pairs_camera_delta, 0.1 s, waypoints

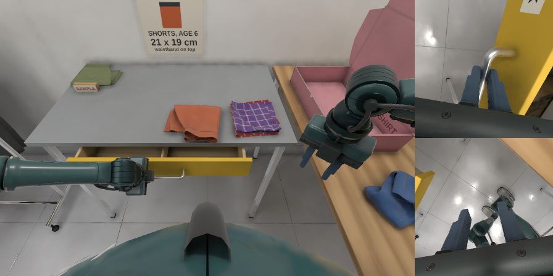R 247 68 457, 0 67 74, 76 48 -44, 40. L -209 138 689, -1 25 97, -1 -97 25, 12. Base. Head 0 48. Camera 1316, 0 -67 -74

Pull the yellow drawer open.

R: position x=+0 y=+0 z=-1 rotation rx=-0.2 ry=+0.0 rz=+0.0 | L: position x=+0 y=+8 z=-7 rotation rx=+3.0 ry=+0.3 rz=-0.2 grip=-3 | base forward=+0 left=+0 turn_left=+0.0 | head pan=-0.5 tilt=-0.4
